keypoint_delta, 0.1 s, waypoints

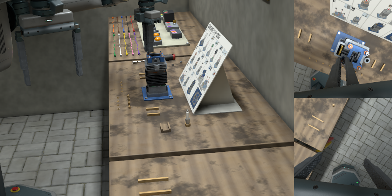R -268 385 1200, 0 100 0, -91 0 -41, 128. L -22 536 1968, 0 100 0, 58 0 -81, 12. Base. Camera 734, -2 36 93, 100 6 0

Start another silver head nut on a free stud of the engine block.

R500500500499500501500500499 L500460500499501500499501500 B501501500
